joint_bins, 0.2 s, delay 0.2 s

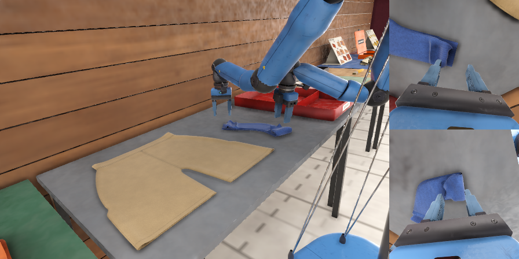R joints -40 4 113 -6 -111 -45, 389 15 79, 14 -2 -99, -98 13 -14, 50. L joints -7 36 64 0 -100 -33, 638 152 73, 0 0 -100, 63 77 0, 60. Torso joints 686. Base. Camera -341 856 458, 82 -45 -36, -51 -86 -8

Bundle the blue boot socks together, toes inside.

127 126 121 129 135 131 135 128 128 129 128 128 128 163 128 128 128 128
